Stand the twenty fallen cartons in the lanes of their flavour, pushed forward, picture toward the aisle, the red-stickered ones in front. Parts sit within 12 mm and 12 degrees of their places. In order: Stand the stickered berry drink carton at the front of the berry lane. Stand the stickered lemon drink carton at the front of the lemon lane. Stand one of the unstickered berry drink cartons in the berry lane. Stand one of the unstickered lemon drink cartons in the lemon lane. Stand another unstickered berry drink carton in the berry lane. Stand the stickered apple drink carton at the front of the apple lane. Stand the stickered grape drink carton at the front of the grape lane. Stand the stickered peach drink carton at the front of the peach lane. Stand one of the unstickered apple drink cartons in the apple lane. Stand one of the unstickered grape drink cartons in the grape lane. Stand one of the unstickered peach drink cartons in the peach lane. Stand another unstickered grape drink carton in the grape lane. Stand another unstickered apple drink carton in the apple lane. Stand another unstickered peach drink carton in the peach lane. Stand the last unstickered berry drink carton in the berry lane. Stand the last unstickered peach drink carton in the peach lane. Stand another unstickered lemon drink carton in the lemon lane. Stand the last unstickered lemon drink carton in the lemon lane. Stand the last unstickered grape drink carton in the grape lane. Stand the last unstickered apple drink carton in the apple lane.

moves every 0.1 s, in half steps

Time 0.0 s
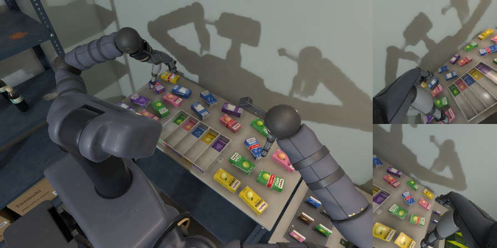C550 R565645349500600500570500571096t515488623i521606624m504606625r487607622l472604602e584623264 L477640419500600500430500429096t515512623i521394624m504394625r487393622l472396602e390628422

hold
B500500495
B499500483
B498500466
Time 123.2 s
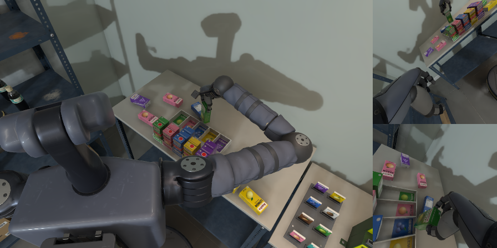C550 R520685428501600500467500594027t515518624i515575625m507544564r490542557l478541552e578646346 L357677381500600500431500428036t515489624i515417625m506457574r490460566l478461559e309641293

R377502500500442503500
R380502497500448500500e458518574
R394504494500456500500
R414502494500468500500
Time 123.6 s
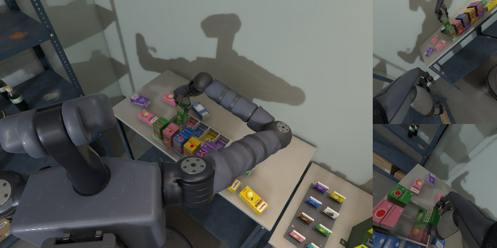C550 R491686427501600500429500570027t515518624i515575625m507544564r490542557l478541552e570651361 L356677381500600500431500428036t515489624i515417625m506457574r490460566l478461559e309642293

R436502491500482500500
R453502488
R476502490
Rt502508499
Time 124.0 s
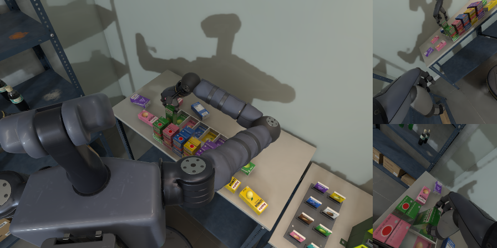C550 R480687425501600500423500564027t515518624i515575625m507544564r490542557l478541552e564653367 L356677381500600500431500428036t515489624i515417625m506457574r490460566l478461559e309642293

hold
R500498500
R500500500499500501500
R500510500497500503500
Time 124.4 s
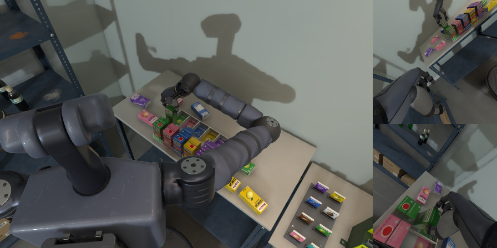C550 R480687425500600500423500564027t516518624i515575625m507544564r490542557l478541552e565653367 L357677381500600500431500428036t515489624i515417625m506457574r490460566l478461559e309642293

R499522499497500503500
R494528492496500504500
R489526486496500504500
R486522483497500503500
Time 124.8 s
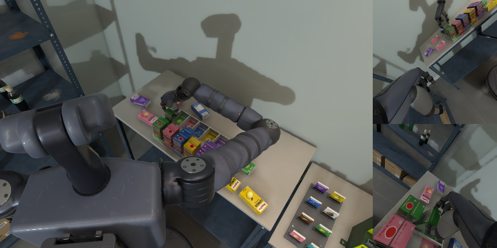C550 R479692424497600497423500564027t516518624i515575625m507544564r490542557l478541552e565656366 L357677381500600500431500428036t515489624i515417625m506457574r490460566l478461559e309642293

R484516482497500503500
R490512487t499507499
R496514493t499506499i500495499
R499512499t500502500i500498500
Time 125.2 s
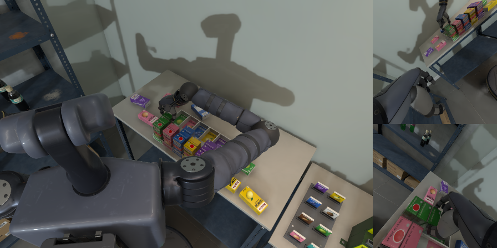C550 R477696421496600496423500564027t515518624i515575625m507544564r490542557l478541552e565657366 L356677381500600500431500428036t515489624i515417625m506457574r490460566l478461559e309642293

R499510499t501499500i500501500
Rt501498500i500502500
Rt501497500i500503500
Rt501497500
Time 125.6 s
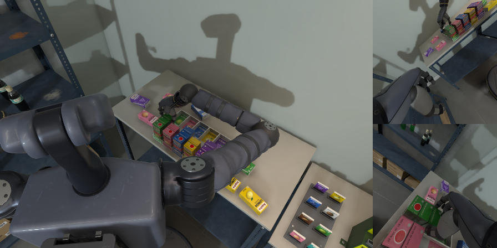C550 R476697421496600496423500564032t516515624i515578625m507544564r490542557l478541552e564658366 L356677381500600500431500428036t515489624i515417625m506457574r490460566l478461559e309642293

Ri500502500m500500501
R501496501t499499500m500499505r500500502l500499502
R499474501t499500500m500500506r500497504l501497503
R493452504500502500500m500500506r500498506l500499505
R485448510501518499500m500500505r500500504
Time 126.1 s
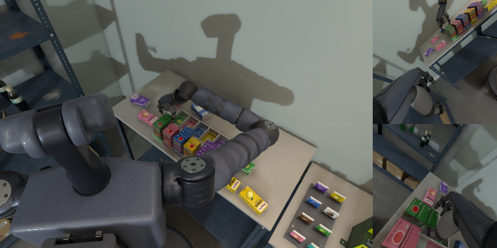C550 R476692421496600496424500565033t515514624i515579625m507544570r490540561l479539555e564656367 L357677381500600500431500428036t515489624i515417625m506457574r490460566l478461559e309642293

R479458516501538499500t500497500i501503500r500500504l500500503
R469474520501550499500m500500503l501500502
R462490524501556499500i500503500r500500502
R461506526501560499500r500500502l501500501e444502549
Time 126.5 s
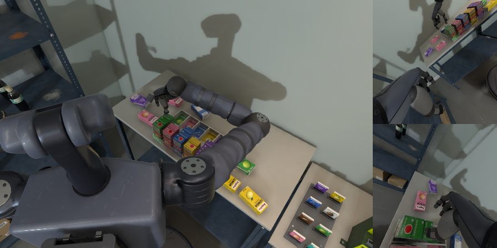C550 R469686425496600498450500587037t515511624i515582625m507544574r490540565l479539558e556655375 L357677381500600500431500428036t515489624i515417625m506457574r490460566l478461559e309642293

R462518524501562499500l500500501
R468528521500564497500
R473536516500564497500
R477538514500562497500
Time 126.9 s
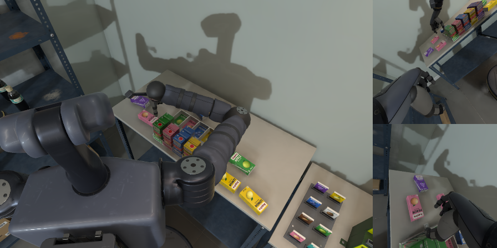C550 R463690430497600499489500599038t515511624i515583625m507544574r490540566l479539559e542658384 L357677381500600500431500428036t515489624i515417625m506457574r490460566l478461559e309641293

R479542513500562497500
R482546510500562497500
R485550510500560497500e429526518
R489552509499554499500e439526510
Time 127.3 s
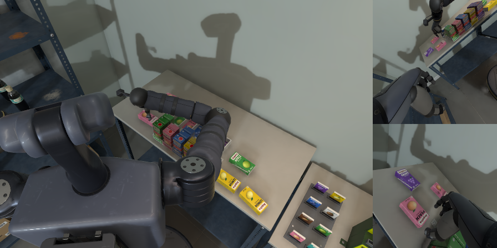C550 R458701433499600500541500591038t515511624i515583625m507544574r490540566l479539559e526665389 L356677381500600500431500428036t515489624i515417625m506457574r490460566l478461559e309641293

R492552506499546499500e449528503
R496546501500526500500
R499536501501508499500
R500520500
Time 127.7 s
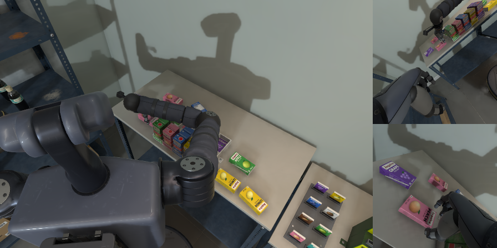C550 R457711434500600500559500580038t515511624i515583625m507544574r490540566l479539559e519670389 L356677381500600500431500428036t515489624i515417625m506457574r490460566l478461559e309641293

R500506500
hold
hold
R501506499
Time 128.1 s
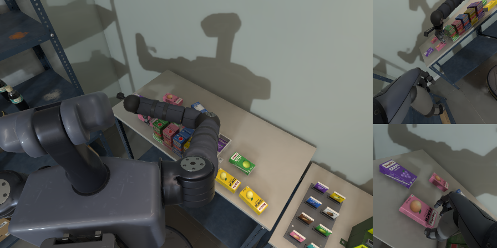C550 R457712434500600500559500581038t515511624i515583625m507544574r490540566l479539559e519670389 L356677381500600500431500428036t515489624i515417625m506457574r490460566l478461559e309641293

R500514497t500504500i500496500
R500518500t500505500i500495500
R500516500i500495500
R500512500t500504500i500495500
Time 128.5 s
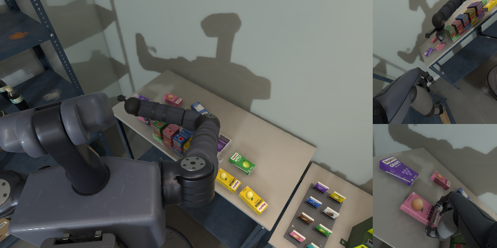C550 R457716433500600500559500581031t515515624i515578625m507544574r490540566l479539559e519672388 L356677381500600500431500428036t515489624i515417625m506457574r490460566l478461559e309641293

R500506500t500504500i500498500
R500502500i500501500
Rt499500500i500498500
Rt500504499i501493499m500500499r500500498l500500499
Rt500506499i501491499m500500497r500500497l501500497
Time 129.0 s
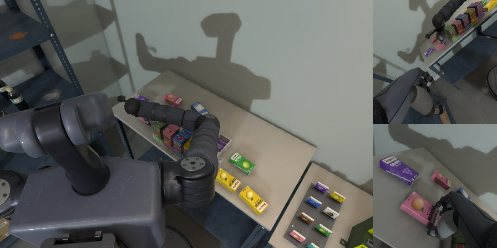C550 R457716433500600500559500581028t515517624i515576625m507544574r490540566l479539559e519672388 L356677381500600500431500428036t515489624i515417625m506457574r490460566l478461559e309641293

Rt501507499i501492499
Rt500507499m500500497r500500497
R500494500m500500497r500500497l500500498
R500476500m500500497l500500498
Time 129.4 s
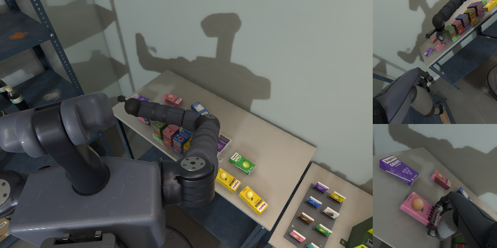C550 R457716433500600500559500581027t515517624i515575625m507544570r490540562l479539556e519672388 L356677381500600500431500428036t515489624i515417625m506457574r490460566l478461559e309641293

R500452500m500500497r500500497l500500498
R500430500m500500497l501501498e504454518
R501414499499498501500e513420527
R508402497500488500500m500500497r500501498l500501498e526396525
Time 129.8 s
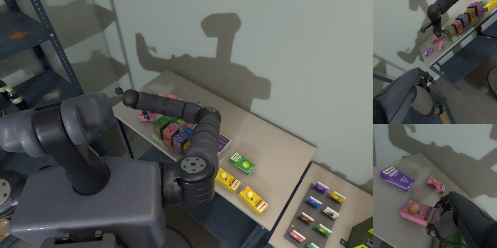C550 R457702433500600500559500581027t515518624i515575625m507544567r490540560l479540554e520662391 L356677381500600500431500428036t515489624i515417625m506457574r490460566l478461559e309641293

R517400497500474500500e547390512
R534420505500458500500e568406494
R550448515499448501500t501507499r499501499l500501499e587446474
R557476525499442501500
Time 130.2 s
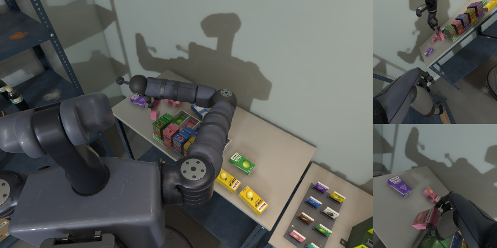C550 R463686435500600500533500594027t515518624i515575625m507544565r490541558l479541552e534644391 L356677381500600500431500428036t515489624i515417625m506457574r490460566l478461559e309641293

R562494531500440500500
R564504524500442500500
R562504511501442501500
R559502488501440501500
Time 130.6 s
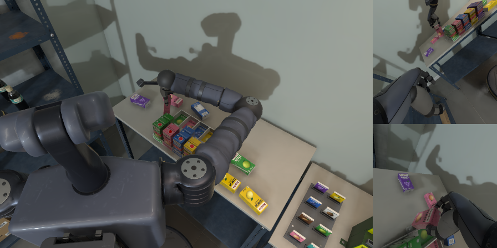C550 R477686440500600500490500599027t515518624i515575625m507544565r490541557l478541552e553644380 L357677381500600500431500428036t515489624i515417625m506457574r490460566l478461559e309641293

R556500468500440500500
R552498459500442500500
R549500453500442500500
R546500450500446500500
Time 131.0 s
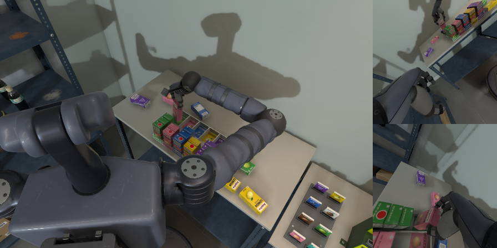C550 R489686432500600500448500585027t515518624i515575625m507544565r490541557l478541552e567644365 L357677381500600500431500428036t515489624i515417625m506457574r490460566l478461559e309641293

R542498449500450500500
R528498449500460500500
R508500449500472500500
R488504455500484500500
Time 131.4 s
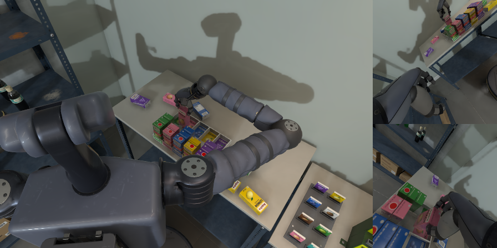C550 R495686422500600500426499568027t515518624i515575625m507544565r490541557l478541552e575643354 L357677381500600500431500428036t515489624i515417625m506457574r490460566l478461559e309641293

R479506465
R483504480
hold
hold
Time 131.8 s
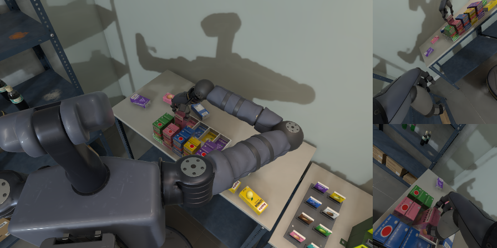C550 R492686416500600500423499564027t515518624i515575625m507544565r490541557l478541552e575644354 L356677381500600500431500428036t515489624i515417625m506457574r490460566l478461559e309641293

hold
R501510499
R499522496
R493528490
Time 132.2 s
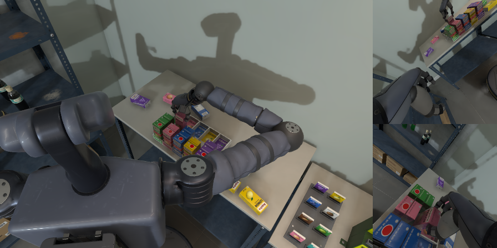C550 R492689415500600500423500564027t515518624i515575625m507544565r490541557l478541552e575644353 L357677381500600500431500428036t515489624i515417625m506457574r490460566l478461559e309641293

R489526486
R484522482
R484516482
R489514486
